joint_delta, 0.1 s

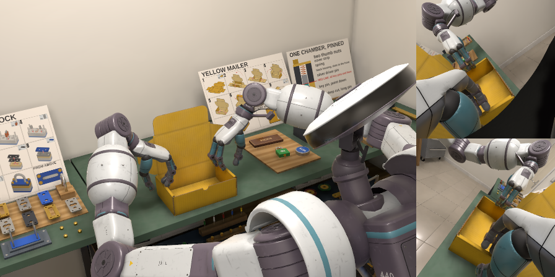R joints 109 37 -70 85 104 -73 -44, 791 -69 970, 1 2 -100, 4 100 2, 30, tips 21 32 153, 30 84 154, 6 82 152. L joints 90 31 -32 80 87 -101 -56, 799 190 972, 1 -2 -100, 4 100 -2, 29, tips 21 -32 153, 29 -83 154, 6 -80 151. Torso joints 381. Base. Camera -561 690 1849, 80 -40 -45, -47 -88 -5

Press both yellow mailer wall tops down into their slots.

R498491493491495496502502t500500500i500500500m500504504 L498495490493490500498505t500500500i501498500m499493505 T499 B500500500
